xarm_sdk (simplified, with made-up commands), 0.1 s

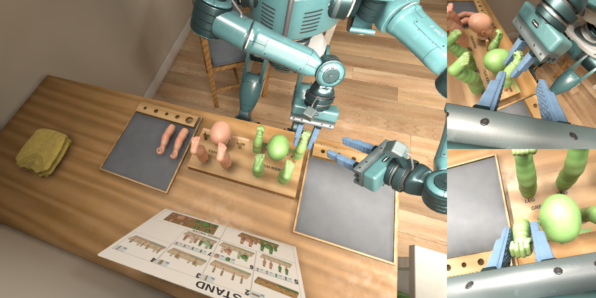R 454 130 149, 46 -1 -89, 1 -100 1, 28. L 486 211 220, -47 -73 -50, -83 55 -2, 46. Base. Camera 803 59 755, -39 -21 -90, -32 95 -8
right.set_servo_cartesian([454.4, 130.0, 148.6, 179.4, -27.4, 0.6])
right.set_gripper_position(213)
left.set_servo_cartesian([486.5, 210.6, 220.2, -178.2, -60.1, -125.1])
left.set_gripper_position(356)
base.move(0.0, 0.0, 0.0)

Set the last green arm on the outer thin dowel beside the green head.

right.set_servo_cartesian([455.9, 129.9, 143.7, 179.5, -26.7, 0.5])
right.set_gripper_position(0)
left.set_servo_cartesian([486.5, 210.7, 220.2, -178.1, -60.0, -125.2])
